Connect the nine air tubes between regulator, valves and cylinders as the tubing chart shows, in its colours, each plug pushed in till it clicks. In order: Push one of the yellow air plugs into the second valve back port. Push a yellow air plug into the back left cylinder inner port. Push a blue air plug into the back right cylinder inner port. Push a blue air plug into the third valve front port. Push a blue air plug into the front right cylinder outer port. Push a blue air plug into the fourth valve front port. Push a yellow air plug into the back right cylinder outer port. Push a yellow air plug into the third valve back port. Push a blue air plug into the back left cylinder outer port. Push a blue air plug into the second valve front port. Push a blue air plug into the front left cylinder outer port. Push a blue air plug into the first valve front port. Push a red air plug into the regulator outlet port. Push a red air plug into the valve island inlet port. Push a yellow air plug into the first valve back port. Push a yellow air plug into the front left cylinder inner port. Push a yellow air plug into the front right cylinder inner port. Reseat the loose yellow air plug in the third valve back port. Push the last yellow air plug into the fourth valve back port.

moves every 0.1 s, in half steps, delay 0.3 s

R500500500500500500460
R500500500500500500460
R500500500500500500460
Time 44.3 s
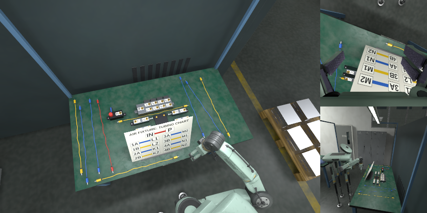C564 R568744298500600500419500441120e628720241

R500500500500500500460
R500500500500500500460
R500500500500500500460
R500500500500500500460
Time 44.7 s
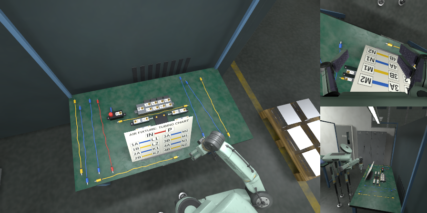C564 R568744298500600500419500441098e628720241

R500500500500500500460
R500500500500500500460
R500500500500500500460
R500500500500500500468
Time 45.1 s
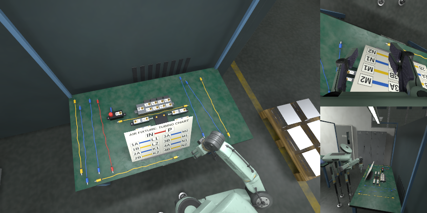C564 R568744298500600500419500441061e628720241

hold
hold
hold
hold
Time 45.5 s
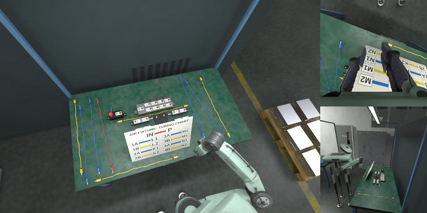C564 R568744298500600500419500441025e628720241

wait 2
B502497498
B505492494
B508486490
B512480486
B515475483
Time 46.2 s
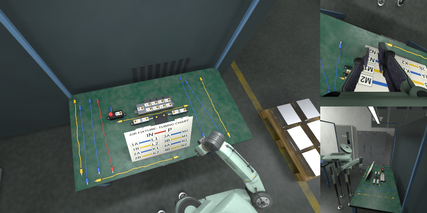C564 R569744298500600500419500441020e629720242

B517471479
B519467476
B521463474
B523460472
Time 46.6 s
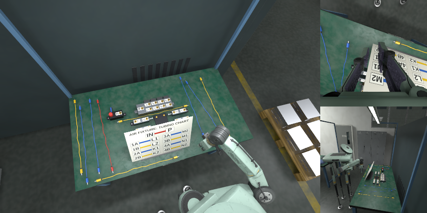C564 R578744308500600500417500445020e637720250

B524457470
B525456469
B526455469
B526456469
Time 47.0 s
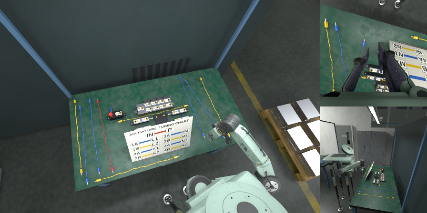C564 R596744324500600500412500452020e651720262

B526455468
B524457469
B523460471
B522462473
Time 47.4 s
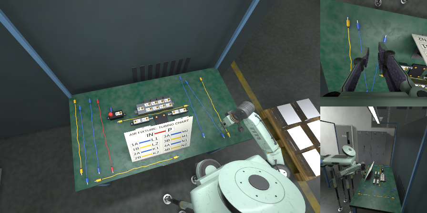C564 R619744342500600500408500460020e667720275

B520466476
B517470479
B515474481
B513478485
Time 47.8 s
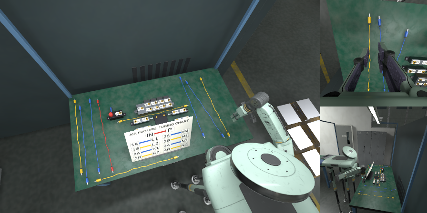C564 R641744355500600500405500468020e682720284

B510484489
B506490493
hold
hold
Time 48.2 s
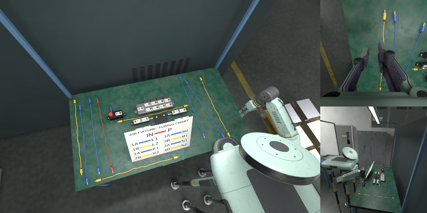C564 R655744363500600500404500472020e692720289

hold
hold
hold
R474500517497514503500
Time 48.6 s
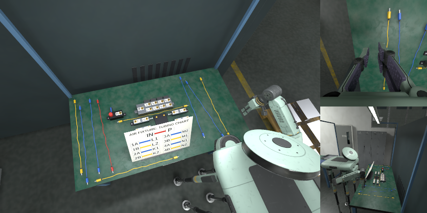C564 R657744364500600500404500473020e693720290

R447502533495530509500e493474547
R431510540494536510500e498484560
R427520535494536510500e498490554
R426526531496536510500e496492550
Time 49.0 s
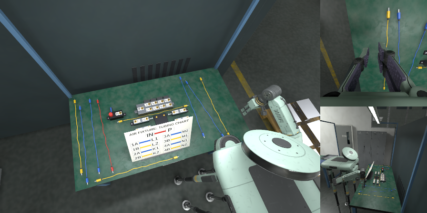C564 R653744366498600499402498480020e692717294

R424526529496538510500e500506555
R421528530496538510500e498502554
R421530530496538510500e497506556
R423530528496538507500e495506557
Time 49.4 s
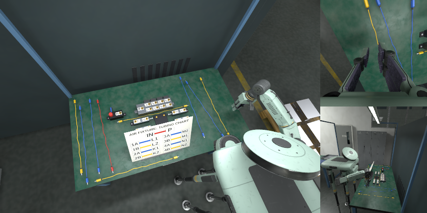C564 R638748373491600496401491506020e692715306

R423532528496538507500e493504557
R420534528496538507500e490512566
R422532525495536506500e489524573
R420534525493538505500e484522576
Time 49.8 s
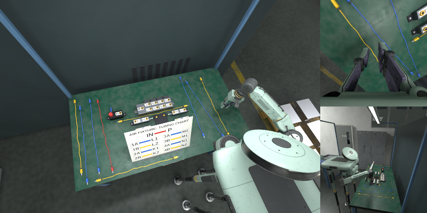C564 R624753378485599496406487530020e691716315

R421534527493538505500e480518575
R420536525493538502500e474514576
R422536525492536503500e468504567
R422536525490536502500e465502565
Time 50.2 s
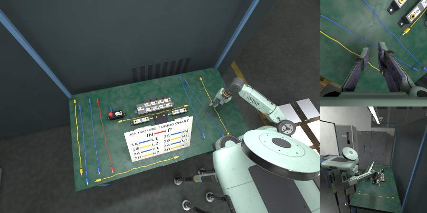C564 R605761385480598496420486558020e686719334

R427536524489536504500e464516569
R424538524489538504500e462518568
R427540524489538504500e460510558
R428542522488536505500e458500548
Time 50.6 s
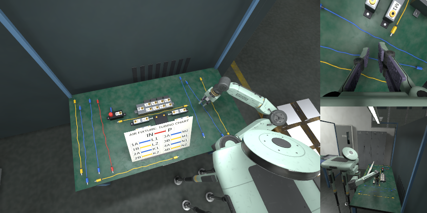C564 R589769390478597495438490578020e679721349

R433542522489534506500
R450540518490528505500
R470532511493520505500
R486518504497512503500
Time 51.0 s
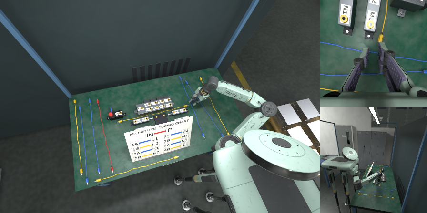C564 R573778395474596492461497592020e670722361

R496506502
hold
hold
R499522502500500503500
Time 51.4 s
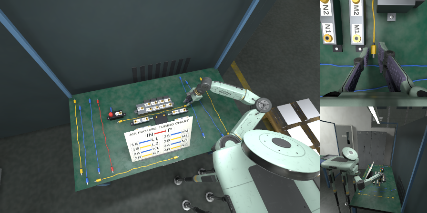C564 R567783396471595491473500596020e667723364

R496544505
R497546503
R499534502
R500526500
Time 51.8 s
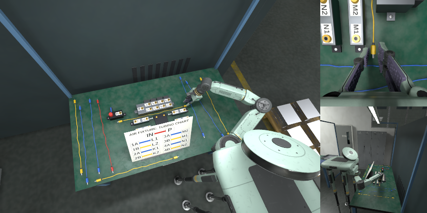C564 R567786397470595492473500596020e668726364

R500522500e502504501
R500512500
hold
hold
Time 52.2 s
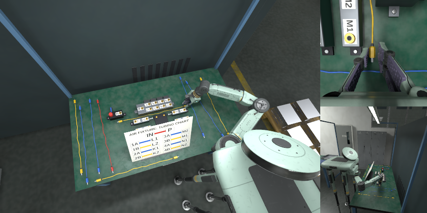C564 R567793397469595492473500596020e668728365

R500504500499500502480
hold
hold
hold
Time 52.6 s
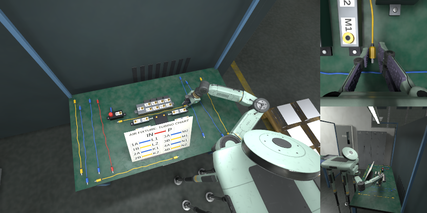C564 R567794397469595492473499596020e668728365

hold
hold
hold
hold
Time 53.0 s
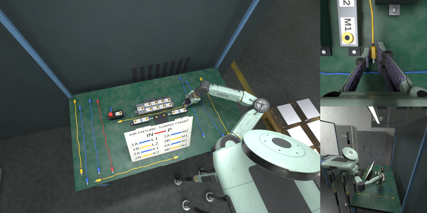C564 R567794397469595492473499596014e668728365

hold
hold
R501492498
R501480498
R500462500
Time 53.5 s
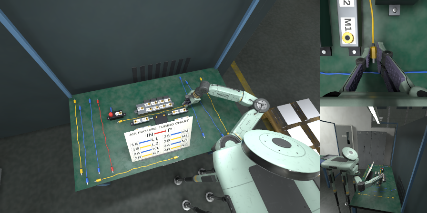C564 R567794397469595492473499596014e668728365

R497446503
R496426517500504497500e483460498
R490410536e471454506
R479420564500504497500
